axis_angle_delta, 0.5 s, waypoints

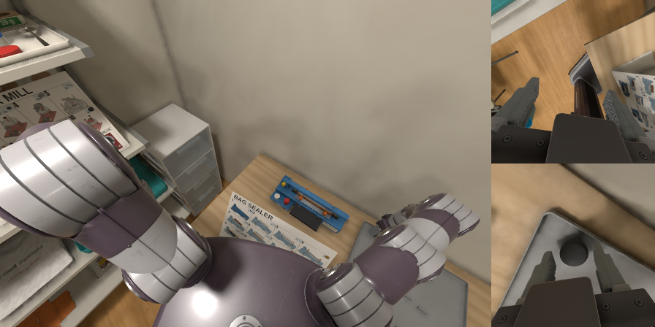R 396 -541 40, 0 0 -100, 27 -96 0, 55. L 172 410 391, 0 1 -100, 48 -88 0, 94. Base. Camera 14 16 906, 59 14 -80, 22 -97 0

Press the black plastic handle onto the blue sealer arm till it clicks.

right position: 0.0 0.0 -1.4; rotation: -0.69 -0.72 -0.02 0.2; gripper: 1.5
left position: 0.0 0.0 0.1; rotation: 0.74 -0.67 0.03 0.2
base: 0.0 0.0 0.0
